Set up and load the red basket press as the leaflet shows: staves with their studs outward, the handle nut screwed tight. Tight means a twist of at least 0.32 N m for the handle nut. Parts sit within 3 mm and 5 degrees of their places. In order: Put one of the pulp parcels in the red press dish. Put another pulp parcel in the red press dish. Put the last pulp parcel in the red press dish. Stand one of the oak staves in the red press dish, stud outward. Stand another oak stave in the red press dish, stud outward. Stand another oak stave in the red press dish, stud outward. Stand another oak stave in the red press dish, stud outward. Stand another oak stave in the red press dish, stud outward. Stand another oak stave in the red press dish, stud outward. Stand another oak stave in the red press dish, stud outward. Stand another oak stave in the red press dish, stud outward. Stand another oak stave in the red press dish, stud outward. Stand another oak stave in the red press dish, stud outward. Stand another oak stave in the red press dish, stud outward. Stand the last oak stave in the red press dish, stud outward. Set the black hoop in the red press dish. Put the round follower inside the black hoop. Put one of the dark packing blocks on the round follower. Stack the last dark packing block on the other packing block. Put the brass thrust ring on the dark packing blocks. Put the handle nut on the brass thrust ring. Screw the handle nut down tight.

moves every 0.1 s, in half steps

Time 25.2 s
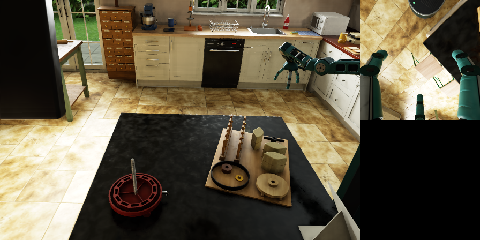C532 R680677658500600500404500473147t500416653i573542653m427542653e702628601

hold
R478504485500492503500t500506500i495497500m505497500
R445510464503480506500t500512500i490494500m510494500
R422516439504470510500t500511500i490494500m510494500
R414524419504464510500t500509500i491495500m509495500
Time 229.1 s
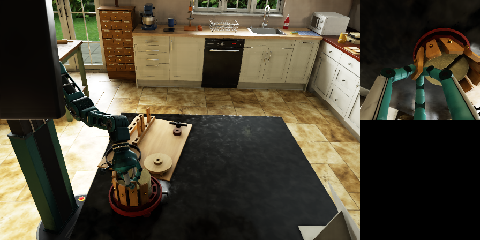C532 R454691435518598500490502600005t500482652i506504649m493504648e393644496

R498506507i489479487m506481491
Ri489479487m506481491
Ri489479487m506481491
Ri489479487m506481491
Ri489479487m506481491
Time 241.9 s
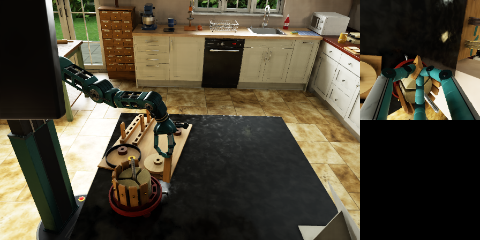C532 R485683465507587451440464429005t500481653i506503649m494503647e411630510

R458518460541592480500
R465516464541588477500
R471518473537576478500
R472520480530560479500
R470520490519534488500
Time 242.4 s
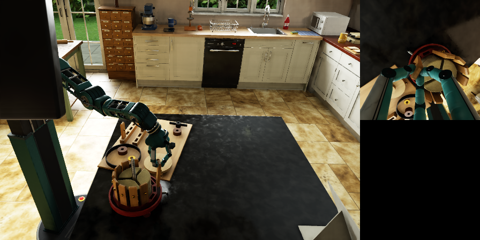C532 R476688458499599483402496483005t500481653i506503649m494503647e404634502

R470520495507512496500
R479514498
R486512500
hold
R497502500
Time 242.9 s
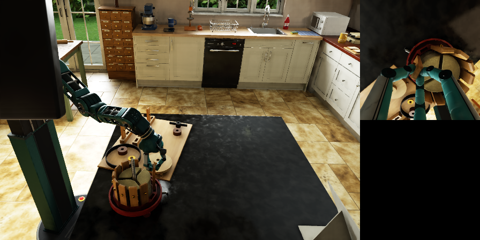C532 R471692457501599486401499488005t500481653i506503649m494503648e400642502

hold
hold
hold
R500502500499502499500
R496506499496502493500
R494510500496500490500
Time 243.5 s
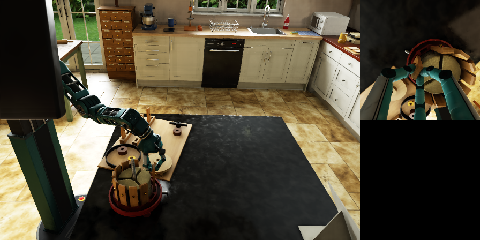C532 R470693457503599484401502489005t500481653i506503649m494503648e399644502

R496510499497500494500
R499510499
R500512500
R501512501
R500512500
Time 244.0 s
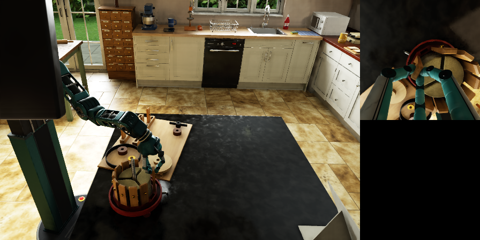C532 R470696457505599484401503489005t500481653i506503649m494503648e397647503

R499512501
R499510501
R500510500
R500510500
R500510500
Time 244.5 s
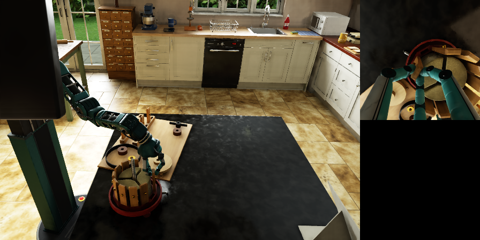C532 R470699457505599484401503489005t500481653i506503649m494503648e397648503

R500508500
hold
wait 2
Rt500525486i479488483m518489485
Rt500509496i492496495m507496496
Rt500499500i501500500m499500500
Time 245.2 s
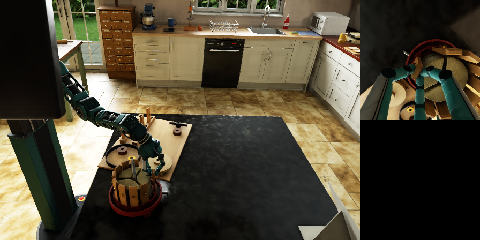C532 R470699457505598484401503489005t500480653i506503649m494503648e397648503

Rt500499500i501501500m499501500
Rt500499500i502501500m498501500
Rt500499500i502501500m498501500
Rt500496499i507504501m494504501
Rt500490499i516509502m485509503
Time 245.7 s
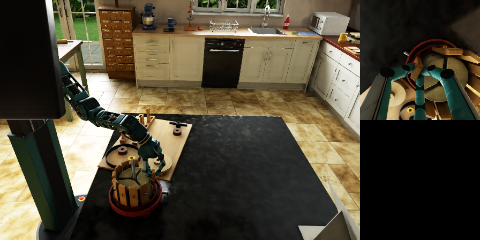C532 R470700457505599484401503489013t500477653i510506649m490505648e397648503

Rt500492499i514508503m486508504
R500498500t500497500i510506502m490506503
Rt500501500m495503502
Ri502501501
Rt500501500
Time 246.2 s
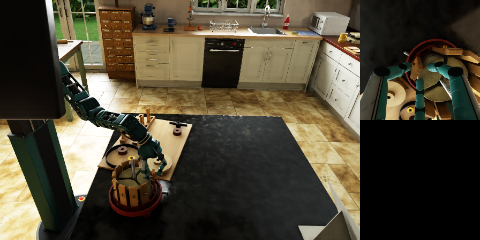C532 R470699457505599484401503489040t500471653i524514652m476514652e397648503

hold
R500498500i501500500
R500488500
R500478500
R500474500
R499474501
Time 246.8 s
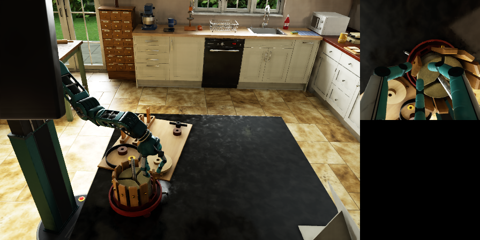C532 R470695457505599484401503489040t500471653i525514652m476514652e397647503

R500476503499498501500
R501482504497494503500
R501486507499492504500
R501490510497490506500
R501494510494490506500
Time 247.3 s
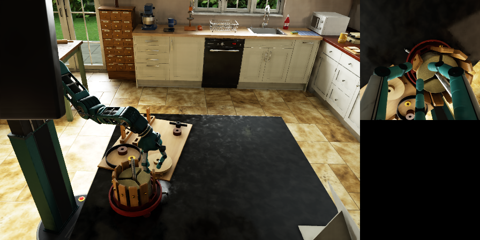C532 R470691458503598481402500482040t500471653i525514652m476514652e398646504

R503496511494488506500
R505498514494484506500
R508496520491478508500
R512494530487464512500
R522492543480450517500
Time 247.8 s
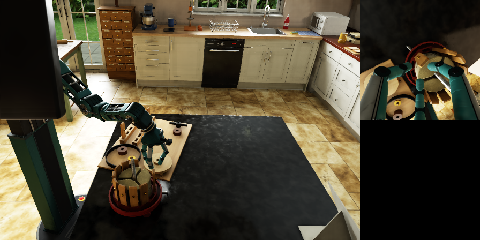C532 R472690464500596473409489461040t500471653i525514652m476514652e401645506

R533490563473432518500
R542486579467416521500
R548484587466406519500
R552482591466404516500
R552482594467404515500
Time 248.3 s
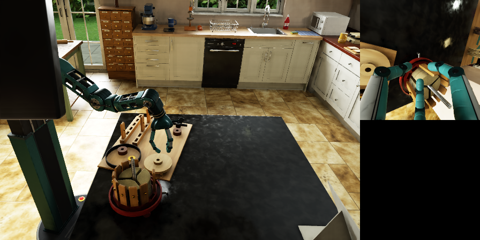C532 R485686484517585450465458416040t500471653i525514652m476514652e408644519

R549482597466406514500
R548482601467404512500
R542484604467404512500
R536482607466404511500
R528486607466406511500
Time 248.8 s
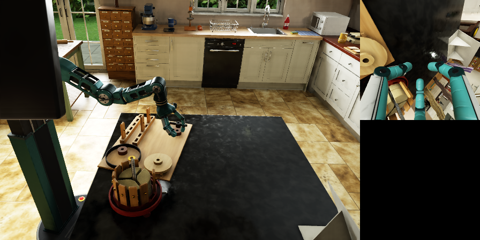C532 R497681512552573456541434437040t500471653i525514652m476514652e411645534

R518486605463406511500
R509488602460406511500
R502490600457406511500
R497492598457408511500
R486496595456408512500
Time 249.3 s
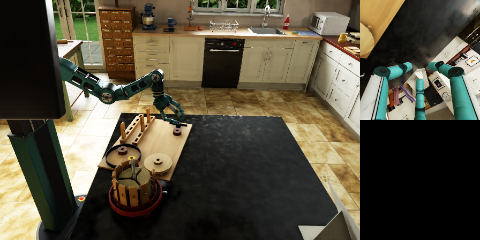C532 R499678536571568481570429507040t500471653i525514652m476514652e409650547

R474502594454408513500
R459512595454410516500
R447518598456410520500
R435526599457410525500
R429530599459410526500
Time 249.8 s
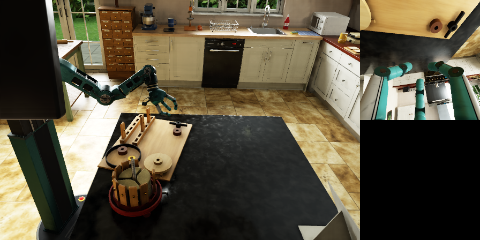C532 R485682565559580512535462586040t500471653i525514652m476514652e401658559

R426534599460410525500
R425532598459408523500
R425532595460408522500
R425532592461406521500
R426532588461406518500
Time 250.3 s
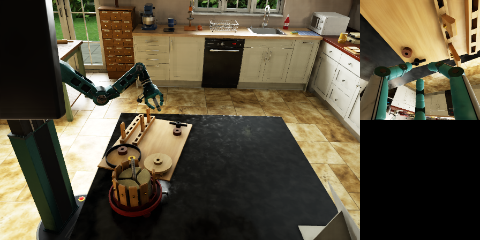C532 R465691591527595516459497591040t500471653i525514652m476514652e390665570

R428530581460406513500
R432528577460408511500
R438524571462412506500
R452520557469428502500
R470514540477448500500
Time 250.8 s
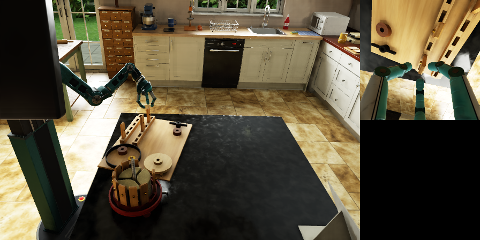C532 R449698608515599498408515536040t500471653i525514652m476514652e378670578

R484508524487468498500
R494504514494482497500
R498502507499492499500
hold
hold
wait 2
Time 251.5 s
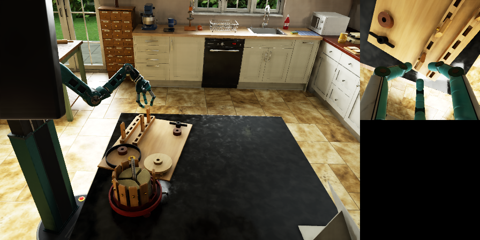C532 R448699611517598495405517524040t500471653i525514652m476514652e376671578

R500520497501498501500t500505500i496498500m504498500
R500538497
R500542497t500505500i496498500m504498500
R500530500t500505500i496498500m504498500
R500520500501500499500t500505500i496498500m504498500
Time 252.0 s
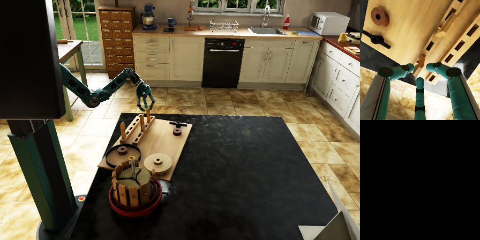C532 R448706611516599496404517523030t500477653i521512652m480512652e374673576

R499512501t500505500i496498500m504498500
Rt500505500i496497500m504497500
R500500500t500505500i496497500m504497500
Rt500503500i495497500m504497500
Rt500500499i495497500m500500499
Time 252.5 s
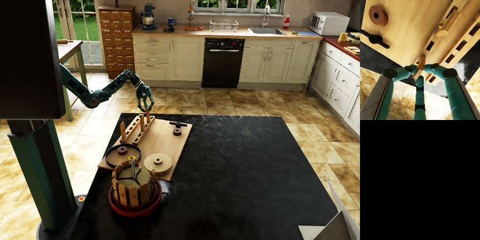C532 R448707611517599497404517523018t500483653i516509653m485509653e374674576

Rt500500499i494497499m500500499
Rt500503499i496498499m502499499
Rt500515494i487492492m516491492
Rt500526486i475485481m528484481
R500496500t500532479i466480470m534480472
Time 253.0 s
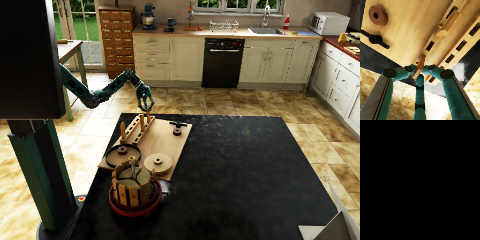C532 R448708611516599497404517524010t500482653i510505651m491505650e374674576

R500492500
R501482499i472484474m526485476
R501474499i473484475
R501460499
R500452500
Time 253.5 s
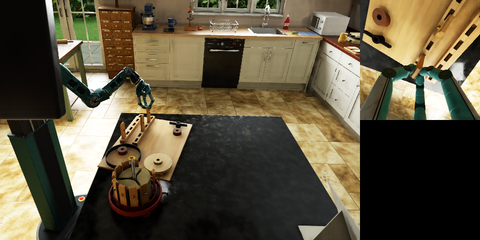C532 R448702611516599497404516524005t500480654i506503649m494503648e375673577

R500458500
R500472500
R500486500
hold
hold
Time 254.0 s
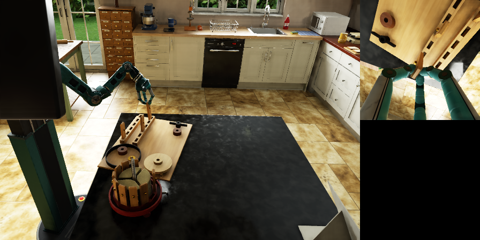C532 R448695611517599497404517523005t500481653i506503649m494503648e376671578

R526504495513518502500
R555508488528538503500
R585508476544556505500
R604506466552568502500
R614500454557576498500
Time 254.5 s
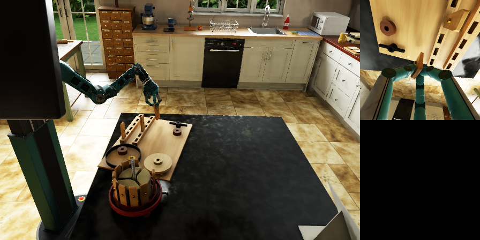C532 R464697607517597518420502560005t500481653i506503649m494503648e387666575

R613492444555578497500
R609484434552578494500
R602480427550576491500
R593476421548574490500
R591474415545574489500
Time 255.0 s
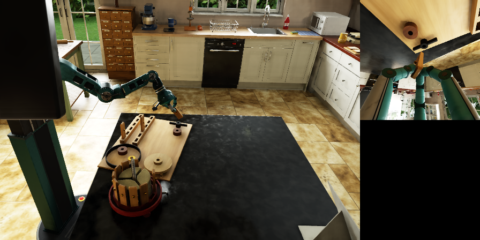C532 R492693590544580541474467591005t500481653i506503649m494503648e401657564

R582470410544572488500
R575468405541570488500
R568468398541568488500
R561466396540566487500
R553466391540568487500
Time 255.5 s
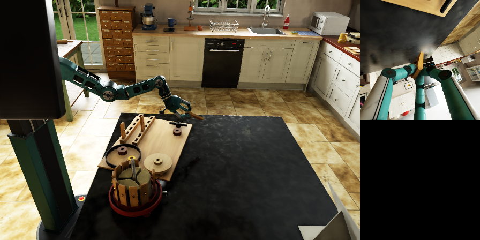C532 R513684564575559530523434572005t500481653i506503649m494503648e409650553

R546468389540568487500
R537468386538566485500
R529468383538566485500
R521470380540568484500
R513474379540568484500
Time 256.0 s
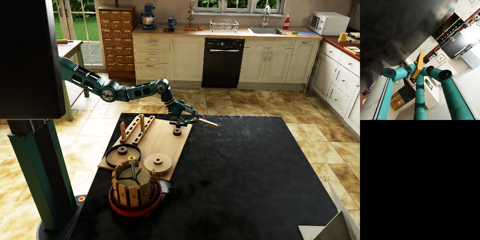C532 R523676533591542496542412522005t500481653i506503649m494503648e412645542

R505474378541568482500
R497478378543570484500
R487482377543572484500
R478486377544572482500
R468492381547574482500
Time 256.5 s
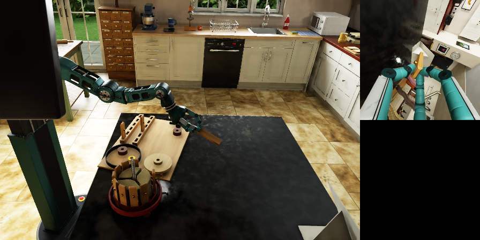C532 R521671503582538458526409469005t500481653i506503649m494503648e414640532

R460496383548576481500m525484477
R450502387548580481500m525484477
R443508391551582481500m525484477
R438514401553582480500m525484477
R434518411553582480500i474484476m525484477
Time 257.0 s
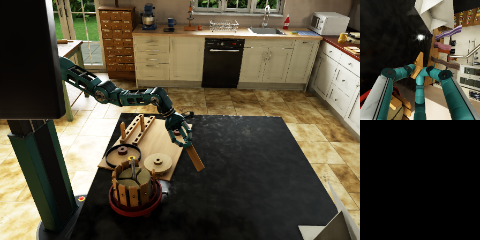C532 R508672472548553430473433431005t500481653i506503649m494503648e413635520

R431522422553582480500i474484476m525484477
R431526431556584480500i474484476m525484477
R432528441554584478500i474484476m525484477
R434528449554582478500i474484475m525484476
R439528456554582478500i474484475m525484476
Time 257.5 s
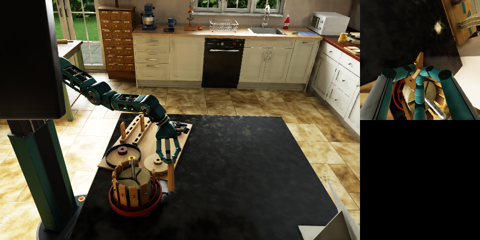C532 R487680452507584446412480457005t500481653i506503649m494503648e409631508

R446524461553582477500i474484476m525484477
R452524468553582474500i474484476m525484477
R459520472550578474500i474484476m525484477
R466520480544570477500i474484475m525484476
R470522490536558479500i474484475m525484476
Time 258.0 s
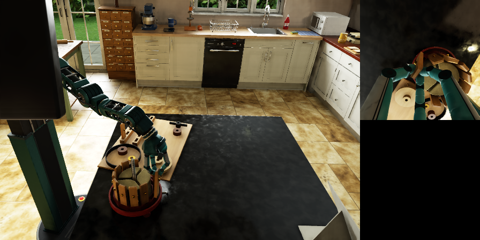C532 R475686445503599488403506524005t500481653i506503649m494503648e403628497

R472524502520534486500i474484476m525484477
R473520509i474484476m525484477
R479516512i474483476m525484477
R487510507i474483476m525484477
R494506503i474483476m525483477
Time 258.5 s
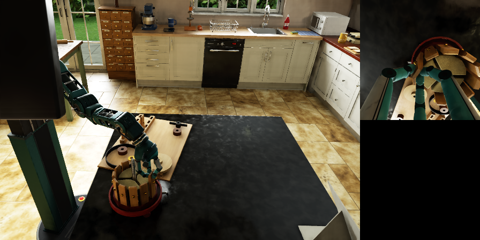C532 R469691447508600496408509539005t500481653i506503649m494503648e397641498

Ri474483475m525483476
Ri474483475m525483476
Ri474483475m525483476
R499498501i474483475m525483476
Ri474483475m525483476
